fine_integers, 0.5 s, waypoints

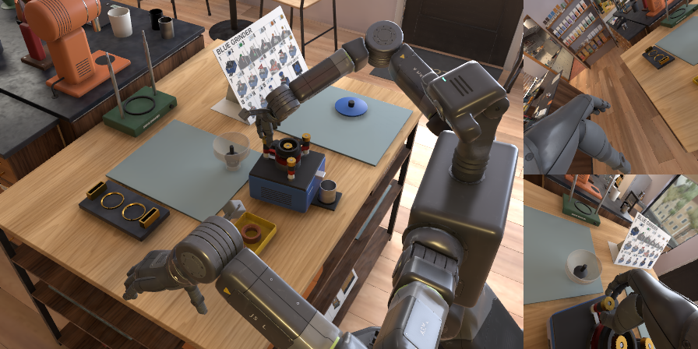R 561 -210 186, -1 0 -100, 70 -71 0, 29, tips 15 25 124, 23 69 125, 6 68 125, -10 40 61, -22 40 56. L 398 487 408, 0 0 -100, -100 0 0, 96, tips 15 12 123, 21 -106 124, 4 -106 125, -13 -107 122, -28 -104 102. Base. Camera 27 858 1142, 34 -65 -68, -90 -44 -2
56149,-20968,18602,-29049,-11947,126,2905,1505,2453,12410,2349,6872,12497,644,6843,12510,-970,3975,6147,-2168,4014,5612,39848,48703,40816,-22201,22217,-13,9600,1504,1197,12309,2112,-10564,12424,401,-10618,12530,-1256,-10691,12154,-2816,-10436,10223,0,0,0

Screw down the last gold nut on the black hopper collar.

56052,-20993,18655,-19881,-24299,31,2855,1508,2446,12444,2338,6894,12495,605,6840,12505,-970,3989,6631,-2074,3923,5908,39815,48690,40849,-22199,22211,-2,9600,1503,1195,12310,2112,-10563,12425,401,-10616,12531,-1257,-10692,12153,-2817,-10435,10224,1,-7,-1
